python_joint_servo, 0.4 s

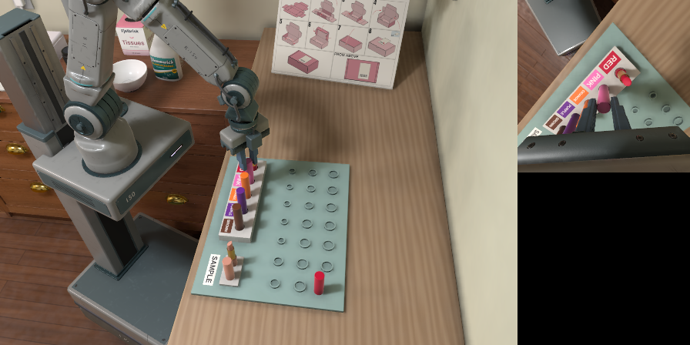R joints -15 15 1 123 -1 42 36, 443 107 102, 0 0 -100, 34 94 0, 22. Torso joints 515. Camera 927 -548 912, -39 57 -72, 86 51 -6
arm.servo_j([-0.255, 0.269, 0.020, 2.145, -0.012, 0.730, 0.635])
arm.gripper.move(0.022)
torso.move(0.515)

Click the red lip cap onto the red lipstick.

arm.servo_j([-0.254, 0.255, 0.019, 2.140, -0.012, 0.749, 0.633])
arm.gripper.move(0.037)
